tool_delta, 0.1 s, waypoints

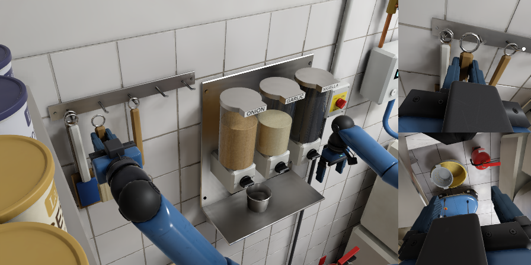R 504 935 1055, 0 100 0, 87 0 49, 94. L -216 481 661, -49 0 87, 87 0 49, 21. Camera 1947, 0 58 82, 100 0 0

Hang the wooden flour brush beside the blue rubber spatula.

R500499500 L499464499500500500479
